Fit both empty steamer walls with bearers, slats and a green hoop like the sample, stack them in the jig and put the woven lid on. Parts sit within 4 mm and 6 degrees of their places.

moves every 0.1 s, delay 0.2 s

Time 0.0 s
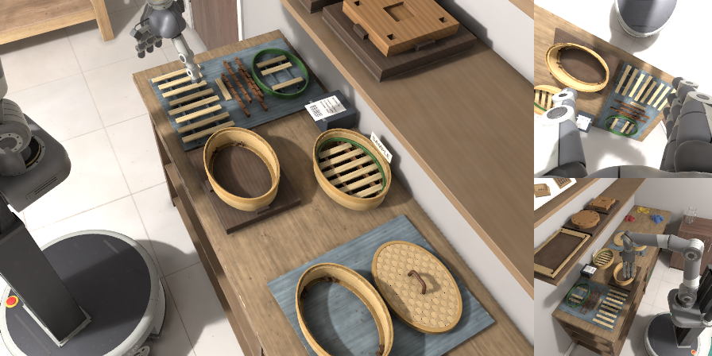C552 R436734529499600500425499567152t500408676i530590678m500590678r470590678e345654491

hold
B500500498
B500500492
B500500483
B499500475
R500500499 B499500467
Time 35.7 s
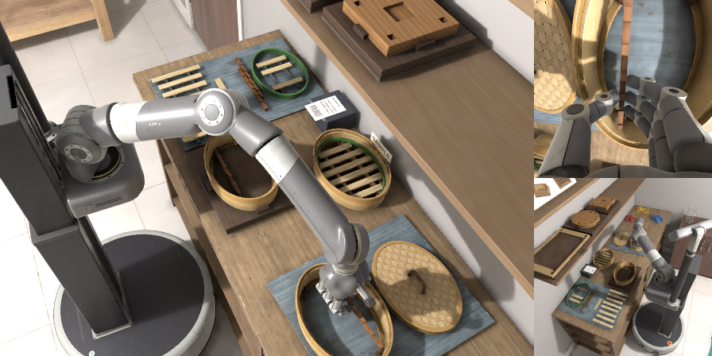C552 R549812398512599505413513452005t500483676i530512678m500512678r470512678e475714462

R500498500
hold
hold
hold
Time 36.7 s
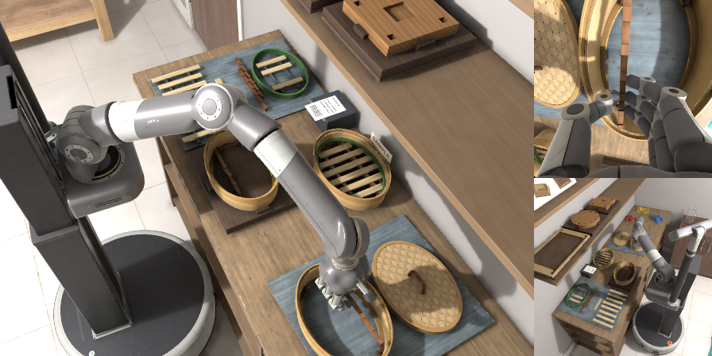C552 R548809400511599505413512452005t500483676i530512678m500512678r470512678e474712463

R490512522
R491512522501500501500
R492510520501500501500
R493508515
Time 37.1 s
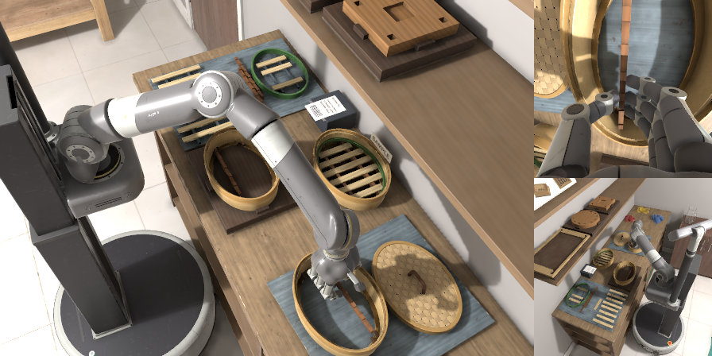C552 R544815409510599506413512451005t500483676i530512678m500512678r470512678e473709470

R496506508501500501500
R498504502
R499502499
R498501498
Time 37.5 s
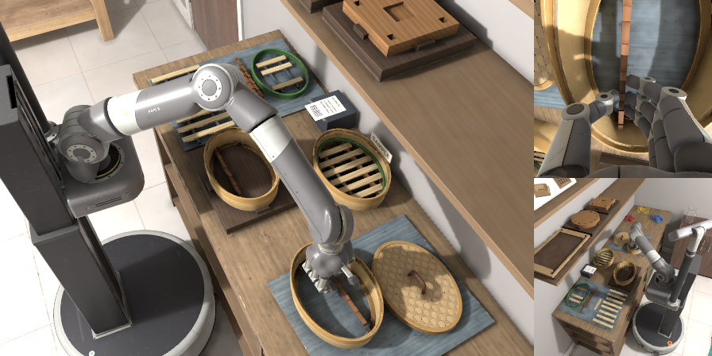C552 R541818415509599508413512452005t500483676i530512678m500512678r470512678e473707474

R498502499
R500504500
R501505500
R501504500
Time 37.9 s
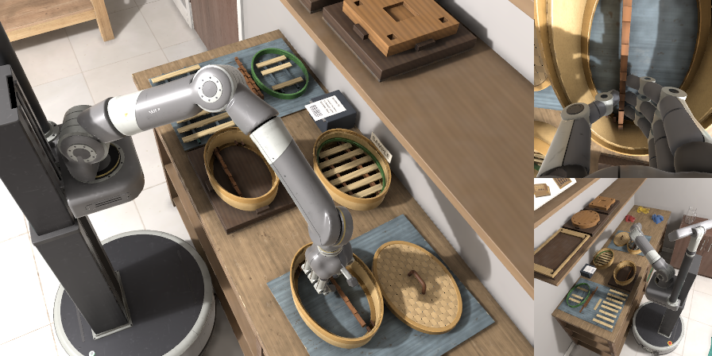C552 R541819414509599508413512452005t500483676i530512678m500512678r470512678e473708474

hold
hold
R500500501
hold
hold
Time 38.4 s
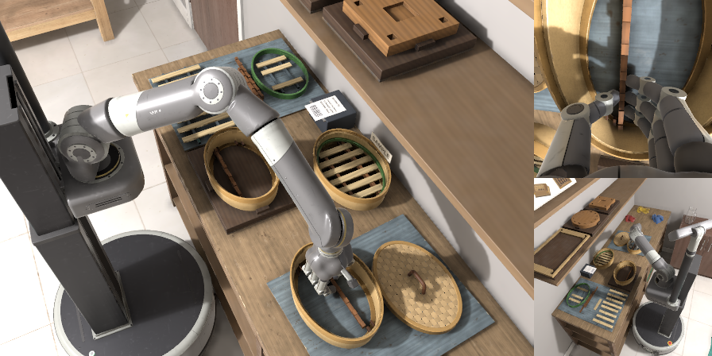C552 R541820415509599508413512452005t500483676i530512678m500512678r470512678e473709473

hold
R500499499
R501498498
R501496497
R502492498
R505480499499500499500
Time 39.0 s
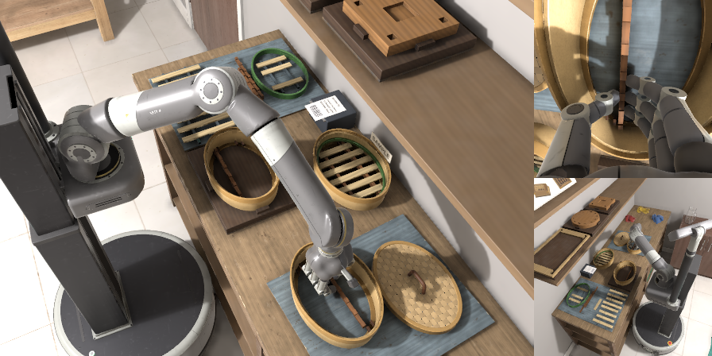C552 R541820414509599508413512452005t500483676i530512678m500512678r470512678e473709473

R508469499499501499500
R509471501499502499500
R508480501
R505491501
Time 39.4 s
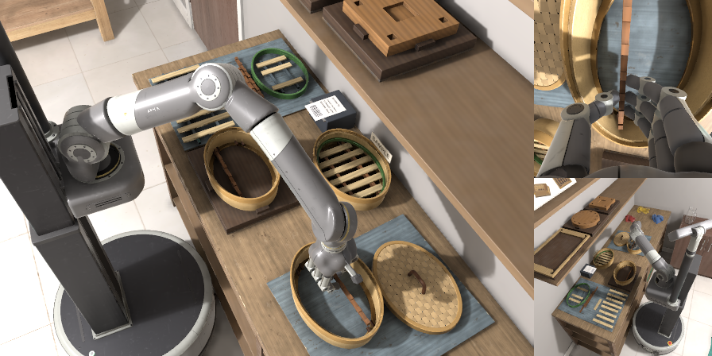C552 R543812414510599507413512452005t500483676i530512678m500512678r470512678e472706474

R502497500
hold
hold
hold
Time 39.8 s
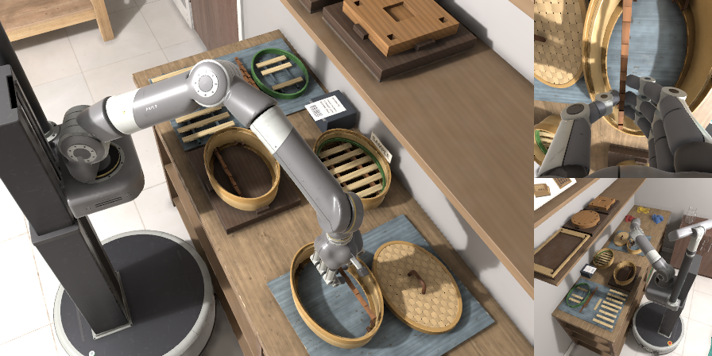C552 R546806414510599506413512453005t500483676i530512678m500512678r470512678e471704474

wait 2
R501511501500501500500t500511496m500495498r500495499
R502523501
R503526500
R503520500501501500500
R501512501
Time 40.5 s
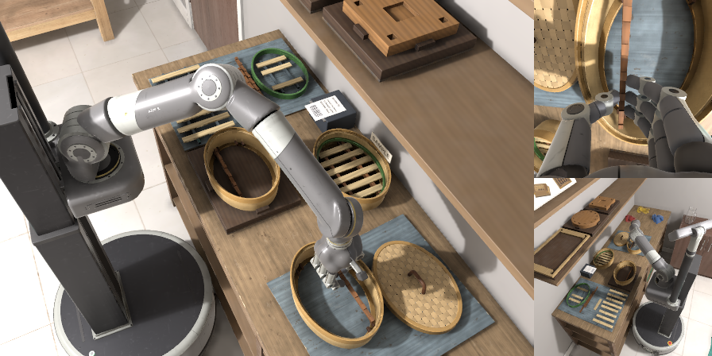C552 R546812414510599506412512454005t500484676i530512678m500512678r470512679e473707474

R501506501
R499502500
R497501499
R498502499
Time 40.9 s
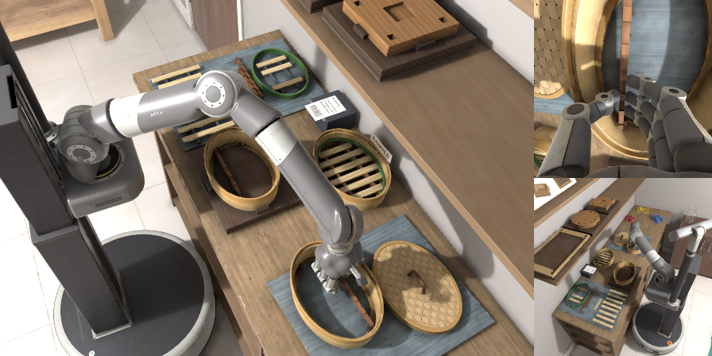C552 R547818414510599507412512455005t500484676i530512678m500512678r470512679e474711473

R500503500
R501505501
R501505501
hold
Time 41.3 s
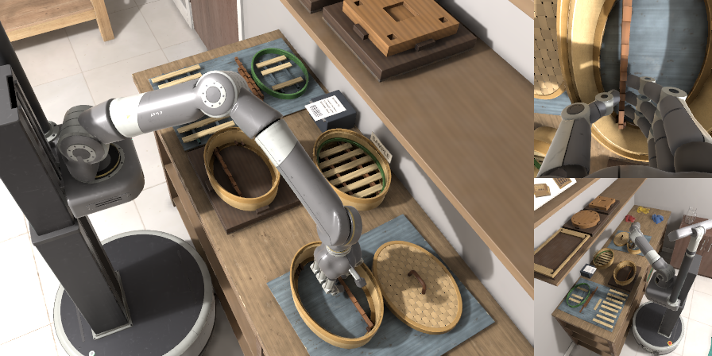C552 R546819414510599507412512455005t500484676i530512678m500512678r470513679e474711473

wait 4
Rt500505498i500497499m500497499r500497499
Rt500499500i500499500m500499500r500499500
Rt500498500i500502500m500501500r500502500
Rt500498500i500503500m500503500r500503500
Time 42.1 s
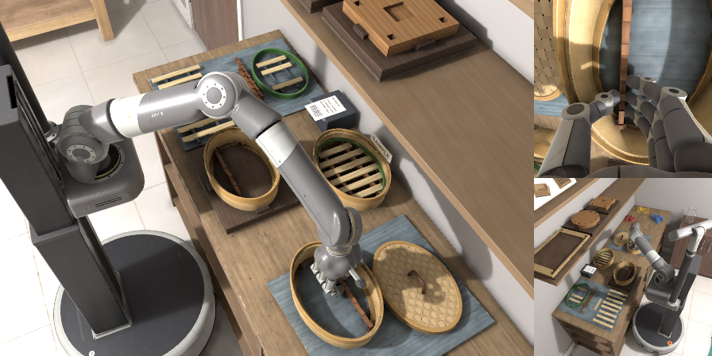C552 R547820414510599507412512455006t500484676i530513678m500513678r470513679e475712472

Rt500497500i500504500m500504500r500504500
Rt500497500i500504500m500504500r500504500
Rm500504500r500504500
hold
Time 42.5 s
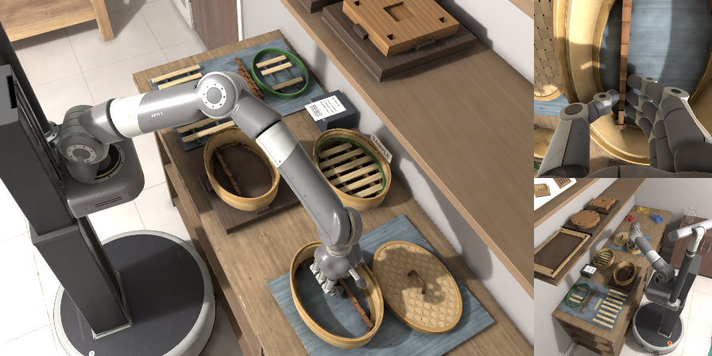C552 R547820414510599507412512455012t500480676i530516678m500516679r470516679e475712473

Rt500498500
hold
R500493500
R500479500
R498466508499497501500t500501500
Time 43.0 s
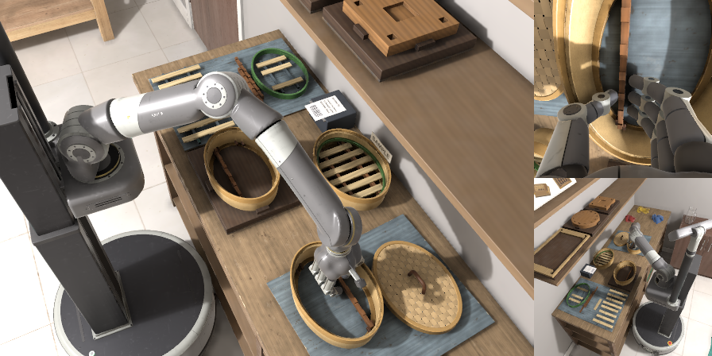C552 R547820414510599507412512455017t500479676i530518678m500519679r470519679e475712473

R494459522499494501500r500500499
R490463539499490502500t500493500i500508500m500508500r500508499
R486475554499485503500t500484500i500517500m500516500r500516499
R484485562498483503500t500480500i500518500m500518500r500518500
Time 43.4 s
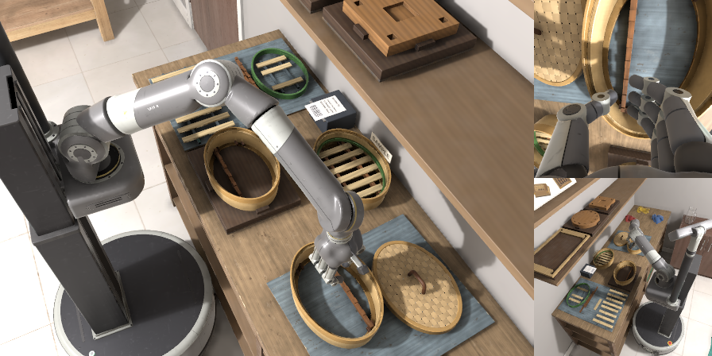C552 R546807419510599507414512451017t500479676i530518678m500519679r470519679e471703477

R483490565498483503500i500515500m500514500r500514500e478478540
R483493566498482503500m500508499
R483495566498482503500
R483496566498482503500
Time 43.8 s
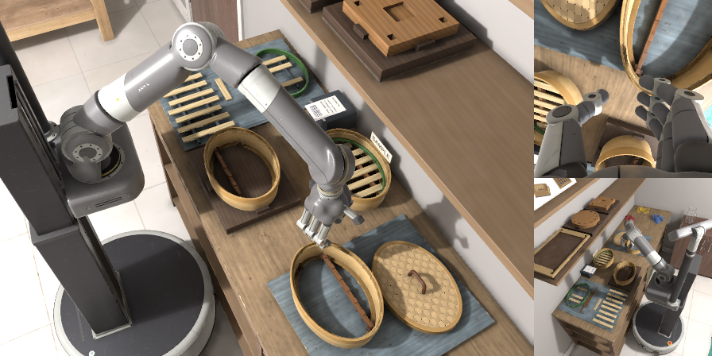C552 R539798444506600506428508431053t500461676i530536678m500537679r470537678e461691493

R483497566498482503500
R483499565497482503500
R484499565497482502500
R483500565497483502500
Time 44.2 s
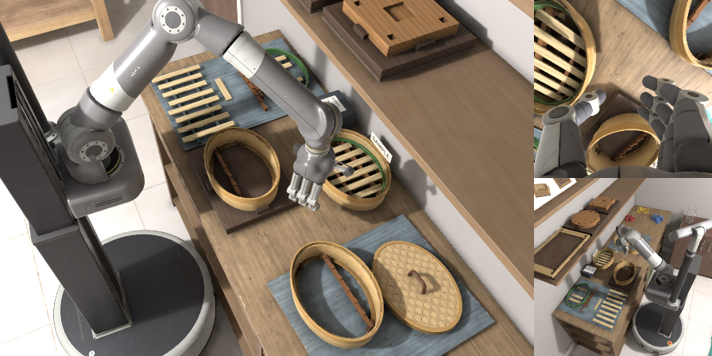C552 R531796473501600503449503414059t500458676i530540678m500540678r470540678e449683507

R483500565497483501500
R483502565498483501500
R483502565498482501500
R483503564497482501500
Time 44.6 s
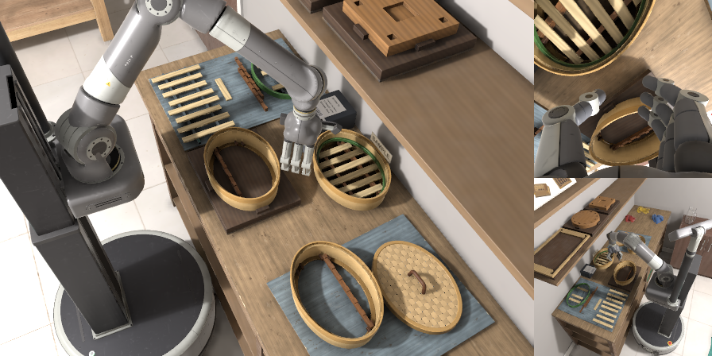C552 R523796501500600498474498404060t500458676i530540678m500541678r470540678e438680519

R483504565497483501500
R483505565497483500500
R483507564498483500500
R483509564498483499500
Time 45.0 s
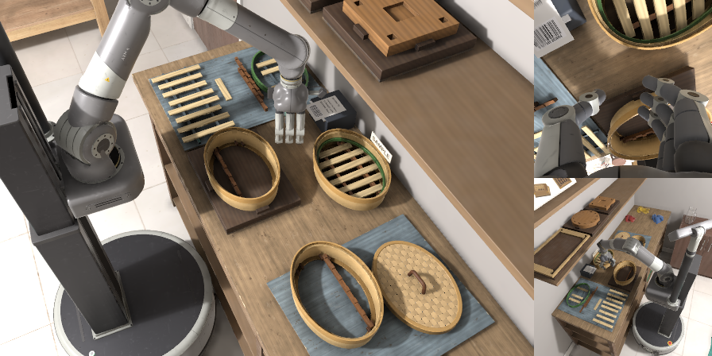C552 R515798530500600493500493400060t500458676i530540678m500541678r470540678e429680528

R483511563497483499500
R484513559497484499500
R486516551499486499500
R490517536500490499500
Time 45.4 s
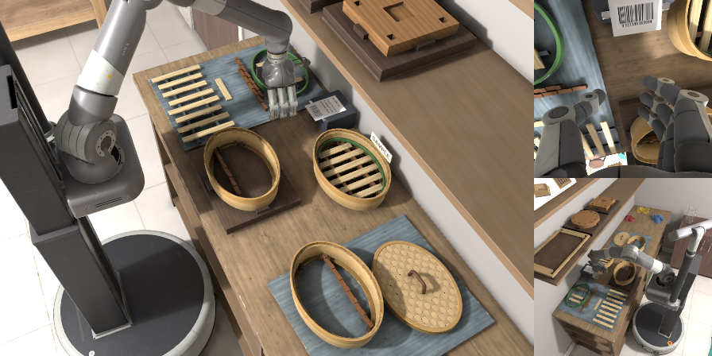C552 R507801558503599489527488404060t500458676i530540678m500541678r470540678e423685539

R494516521500494500500
R498511511500497500500
R500506503
R500501500
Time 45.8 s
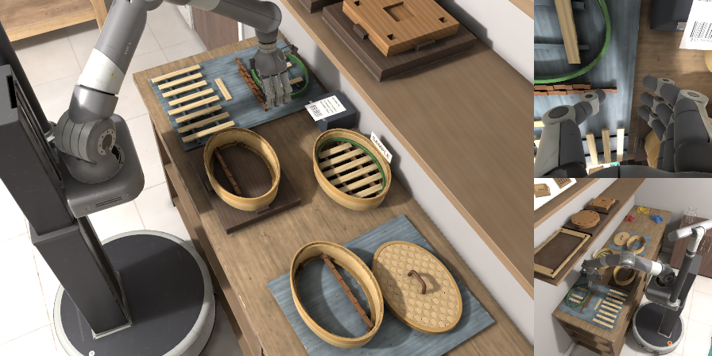C552 R502809575506599487542486410060t500458676i530540678m500541678r470540678e421692546

hold
R500499500
hold
hold
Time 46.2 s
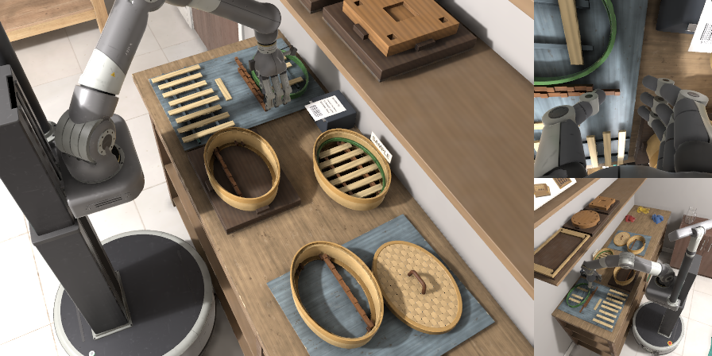C552 R502810576506599487542486410060t500458676i530540678m500541678r470540678e421693547

hold
R499510501
R498519501
R499521501
R499516501
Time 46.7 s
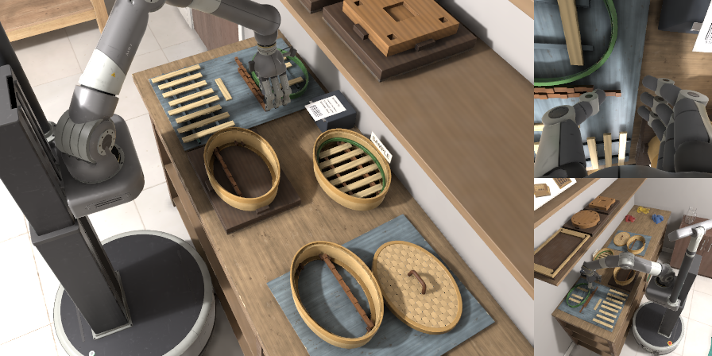C552 R502813576506599487542486410060t500458676i530540678m500541678r470540678e422693547

R497508505
R495503509
R494500513
R494500513
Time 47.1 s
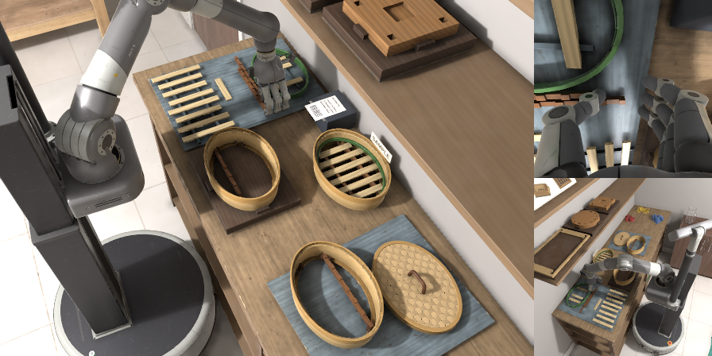C552 R501819577506599487542486410060t500458676i530540678m500541678r470540678e423697549

R494500512
R494500512
R495499512
R495500511
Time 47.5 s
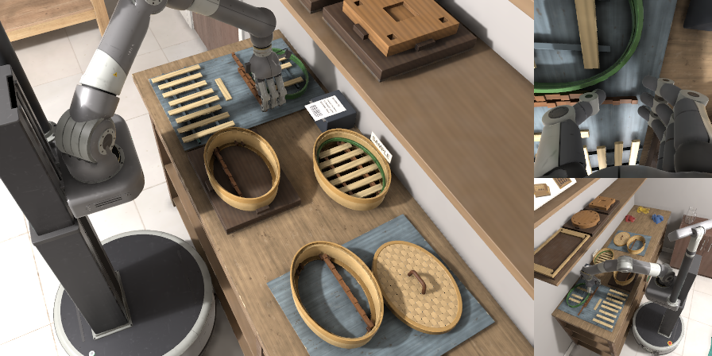C552 R498819583506599487542486410060t500458676i530540678m500541678r470540678e421698551

R497500506
R499500502
hold
hold
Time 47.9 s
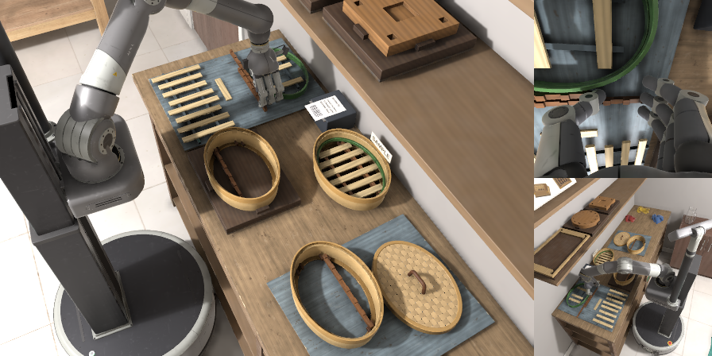C552 R497819587506599487542486410060t500458676i530540678m500541678r470540678e420699553

R501498499
R501495498
R500486498501502500500
R499478500501507500500
R497479502502520501500
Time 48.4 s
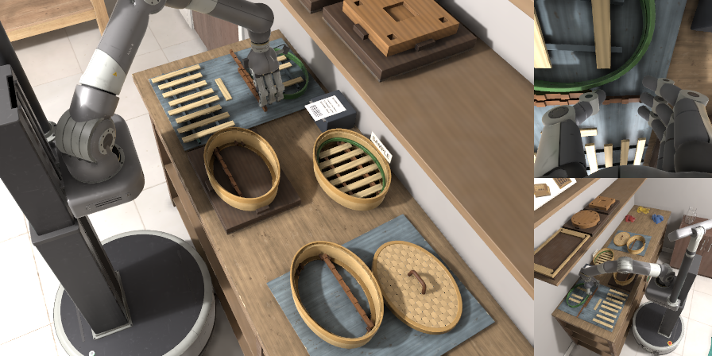C552 R497817587506599487542486410060t500458676i530540678m500541678r470540678e420699552

R496484503504533501500t500505500i500496500m500496500r500496500e493500503
R494490503505539501500t500513500i500488500m500488500r500488500
R493494503505540500500i500488500r500488500
R494496503505540499500t500513499i500488500m500488500r500488500
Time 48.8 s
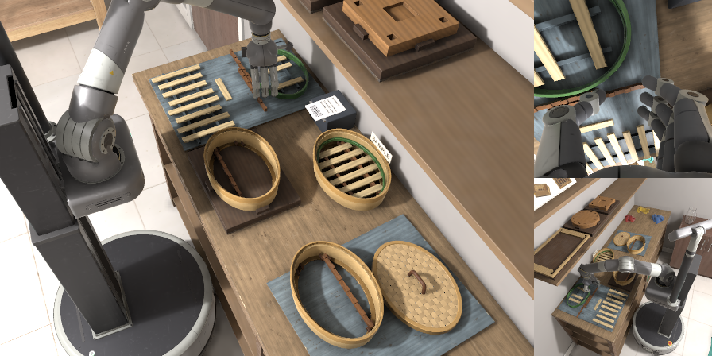C552 R496809588502600490514490402058t500458676i530540678m500540678r470540678e417696552

R494499503504540499500t500506500i500489500m500489501r500489500
R493501503504540498500t500506500i500495500m500495500r500494500
R493503503504539497500t500505500i500495500m500495500r500496500
R494505503503534497500t500504499i500498499m500498499r500498499
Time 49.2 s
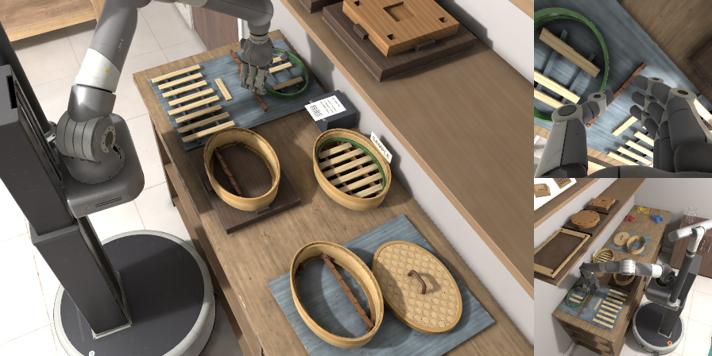C552 R492807590499600498447498415028t500472676i530523678m500524679r470523678e412696554

R495508502502528497500t500507498i500496499m500496499r500496499
R497511501501520498500t500502500i500499500m500499500r500499500
R498511501501512499500t500504499i500498500m500498500r500498500
R499508500500505499500t500499501i500501501m500500501r500501501
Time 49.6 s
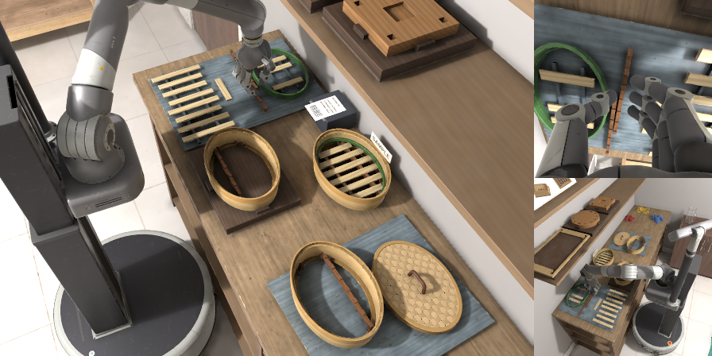C552 R490810591504600502413504450019t500478675i530520678m500520678r470519678e404699557

Ri500501500r500501500
R500499500500500500500
hold
hold
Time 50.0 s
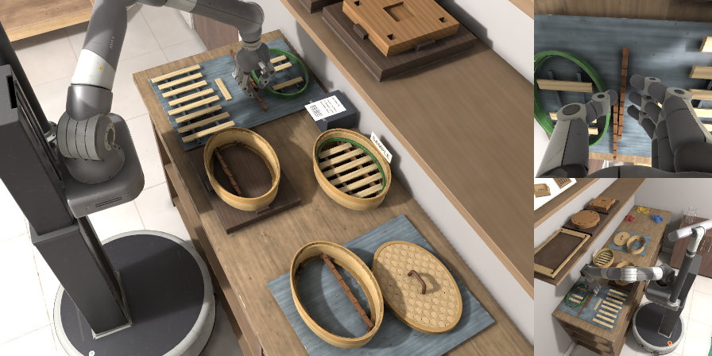C552 R490813591505600502410505457018t500478676i530520678m500520678r470520678e402701559

hold
hold
R500506500500501500500
R499512500
R499515500
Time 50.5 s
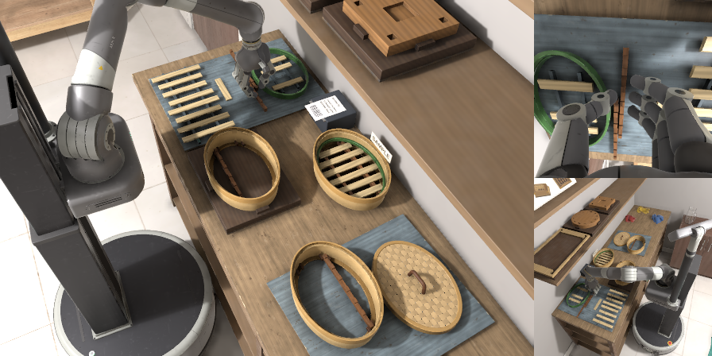C552 R490813591505600502410505457019t500478676i530520678m500520679r470520678e403701559

R500514500501500500500
R500511500
R500508499
R499505500
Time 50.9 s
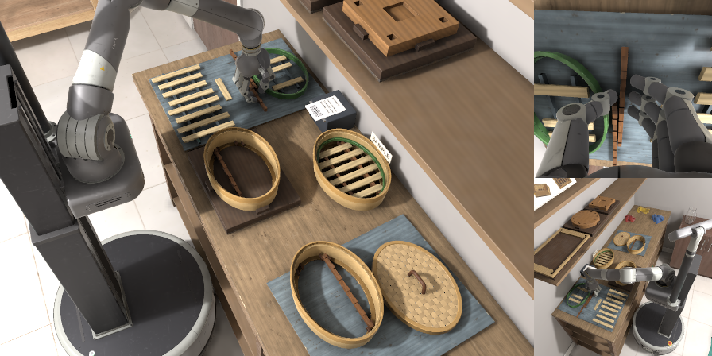C552 R490819591505600503409505458019t500478676i530520678m500520679r470520678e404704561

hold
R500501500
Rt500504500i500496500m500495500r500496500
Rt500505500r500495500
Rt500505500i500496500m500494500
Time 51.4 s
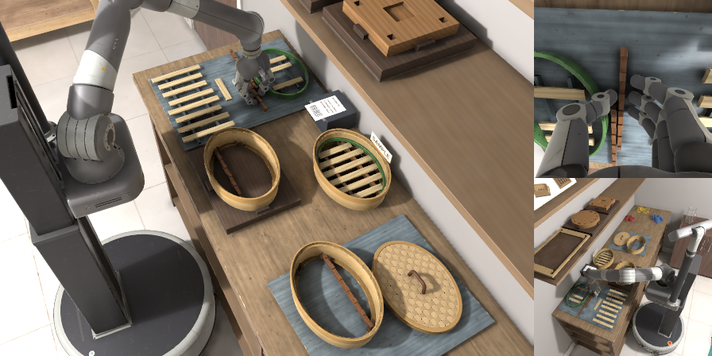C552 R489821591505600503410505458018t500478676i530520678m500520678r470520678e404705561

Rt500505500i500496500m500494500r500495500
Rt500505500i500496500m500495500r500495500
Rt500500499i500496500m500500499r500495500
Rt500500499i500499500m500500499r500499500
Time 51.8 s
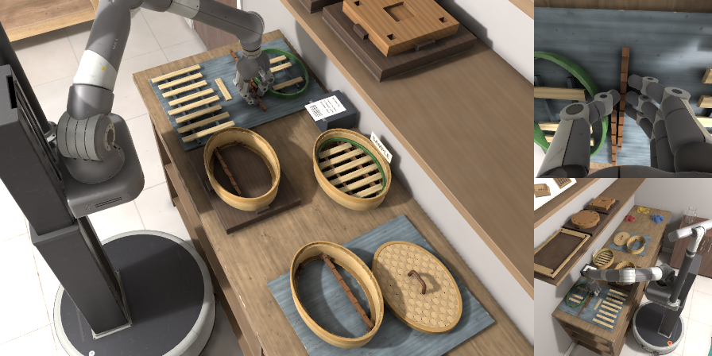C552 R489821591505600503410505458008t500483676i530516678m500514678r470515678e404705561

Rt500505498m500496499r500499499
Rt500510497i500498499m500494499r500498499
Rt500512496i500496498m500493498r500496498
Rr500495498
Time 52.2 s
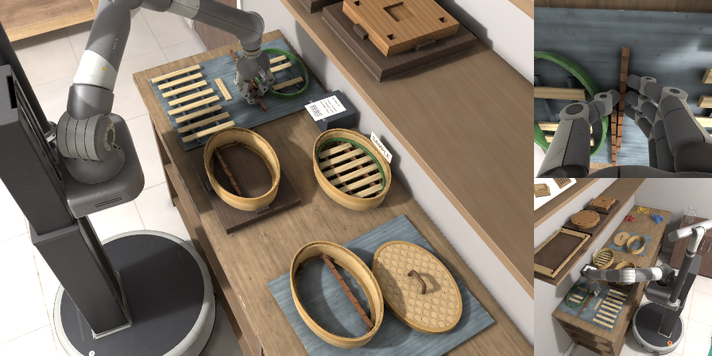C552 R489821591505600503410505458008t500483676i530514678m500514678r470513678e404705561

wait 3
R500500500
hold
R500498500
R500494499
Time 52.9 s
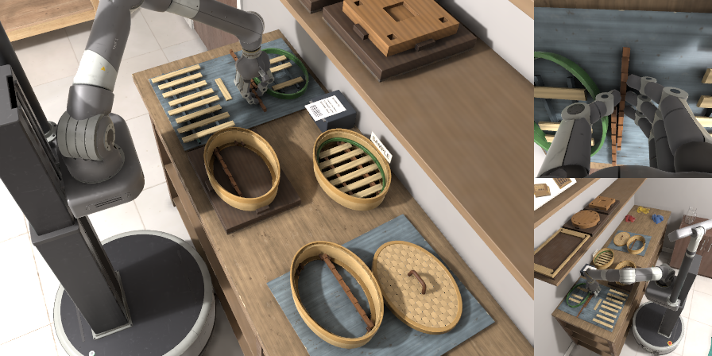C552 R489821591505600503410505458005t500485676i530514678m500513678r470513678e404705561

R500486493
R500477484
R500471467
R501470451500500499500
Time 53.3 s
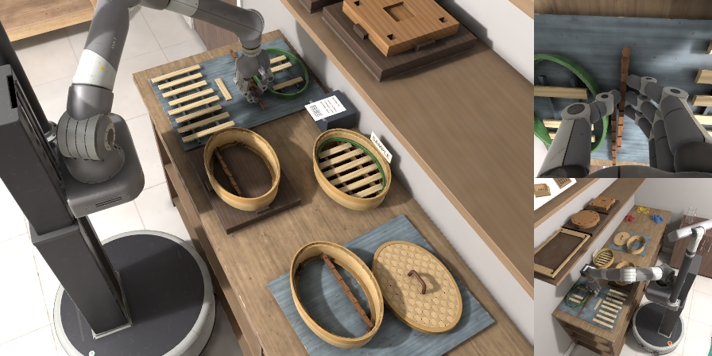C552 R489818590505600503410505458005t500485676i530514678m500513678r470513678e403703560

R501472442
R500474439500500499500
R500476438
R501477437500500499500
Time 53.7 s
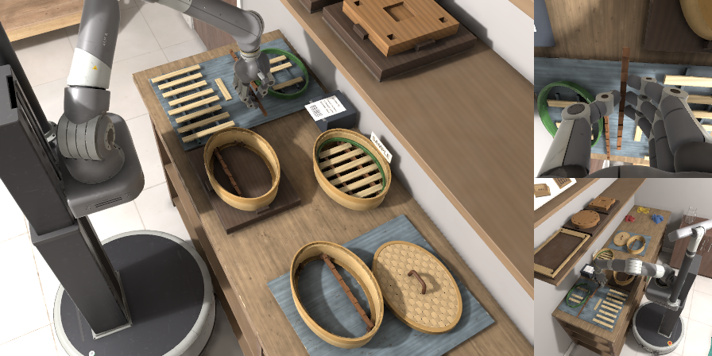C552 R490804567506600504410507458005t500485676i530514678m500513678r470513678e401689551

R501479436
R501482435
R501485434499500499500
R501488434
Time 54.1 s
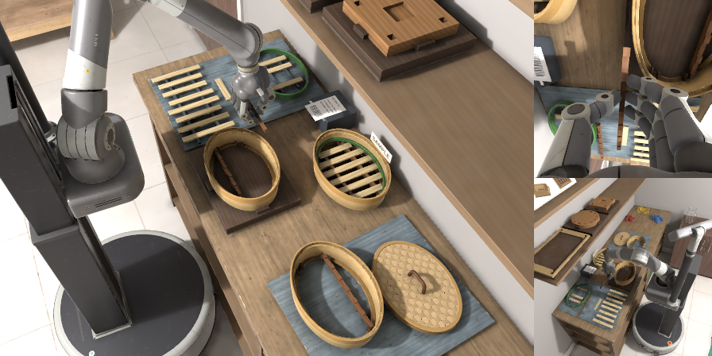C552 R490794540508600505410510458005t500485676i530514678m500513678r470513678e401675537

R501494434500500499500t500509497m500492497
R501501436
R501512446499501499500
R501521459
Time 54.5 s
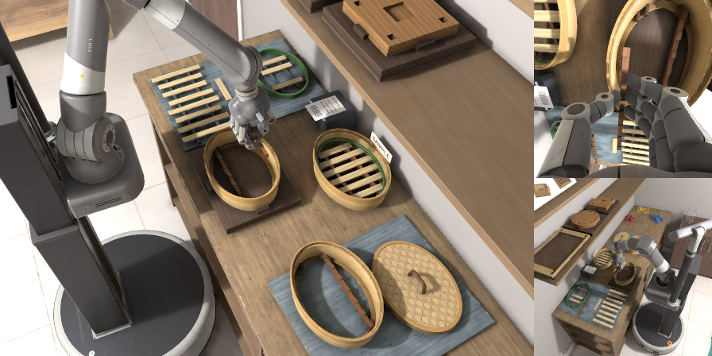C552 R491791511510599506410512458005t500485676i530514678m500513678r470513678e404666522

R500524477
R500520491
R500511498
hold
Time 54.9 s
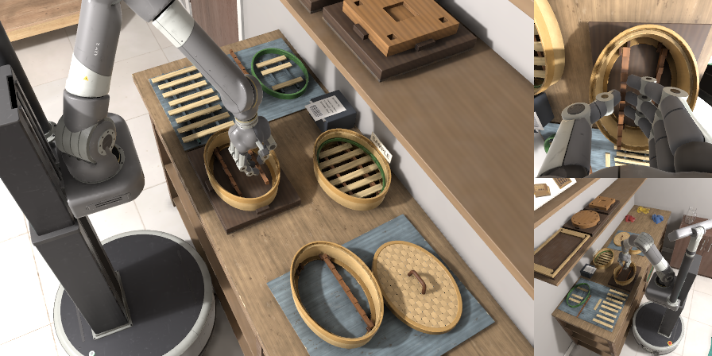C552 R491799496510599505410512458005t500485676i530514678m500513678r470513678e413666517

hold
hold
hold
hold
hold
